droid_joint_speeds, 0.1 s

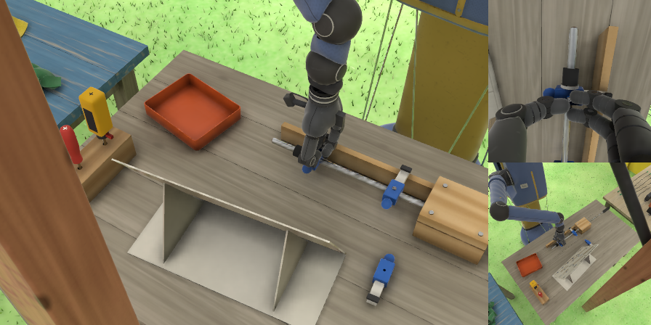R joints 112 15 -122 106 -59 13 -10, 707 9 68, -1 0 -100, -99 -15 1, 0, tips 0 -11 156, 15 9 159, -15 6 158. Torso joints 680. Camera 1431 461 1043, -47 -44 -76, -65 76 -4

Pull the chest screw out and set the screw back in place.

[0.01, 0.00, 0.01, 0.00, -0.01, 0.01, 0.00, 1.00, 0.000, 0.000, 0.000, 0.000, 0.000, 0.000, 0.000, 0.000, 0.000, 0.000]
